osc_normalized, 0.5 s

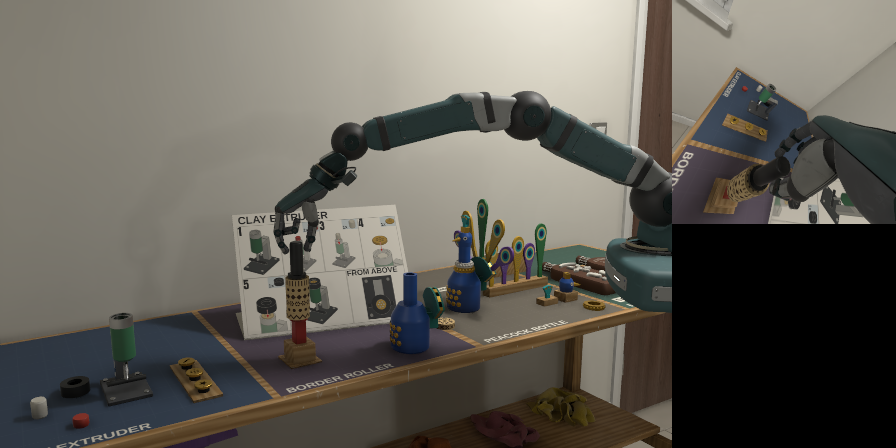R 787 223 1045, 0 0 -100, 96 27 0, 16, tips 8 25 125, 23 68 125, 7 45 69. Base. Camera 431 1407 1328, 22 -96 -19, -98 -22 -2

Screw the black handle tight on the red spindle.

[0.000, 0.000, 0.000, 0.000, 0.000, 0.000, 0.99, 0.058, 0.118, -0.009, -0.031, -0.120, -0.025, 0.000, 0.000, 0.000, 0.000, 0.000, 0.000]
